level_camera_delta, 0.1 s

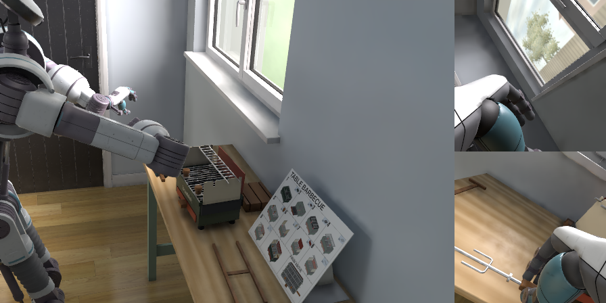R -217 983 1813, -2 100 5, 95 0 31, 10, tips 22 42 152, 30 72 154, 6 72 153. L -426 831 2218, 25 69 68, -24 73 -64, 52, tips 21 -22 153, 30 -94 155, 6 -94 155. Base. Camera 1053, 3 43 90, 100 -7 0

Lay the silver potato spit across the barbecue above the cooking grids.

R499493497500500500490t503525490i499483493m500492497 L500500500500500500499t500500500i500500500m500500500 B500500500
